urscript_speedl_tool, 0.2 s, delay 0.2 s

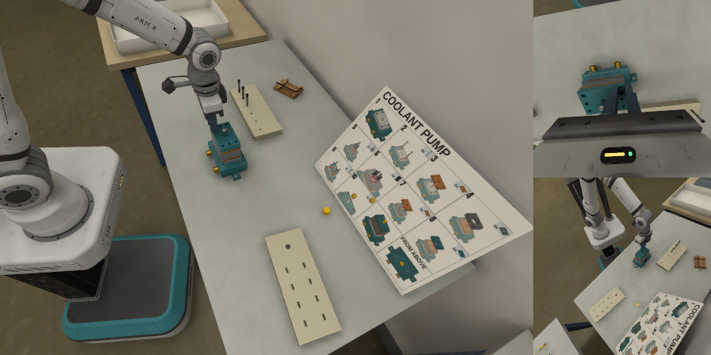R -121 567 561, 1 100 2, -36 -1 93, 14. Base. Camera 693, 5 83 56, 100 -5 0

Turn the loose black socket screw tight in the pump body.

speedl(in_tool([-0.022, -0.062, -0.001, 0.00, 0.00, 0.00]), a=5)
rq_move(225)
set_base([0.000, 0.000, 0.00])
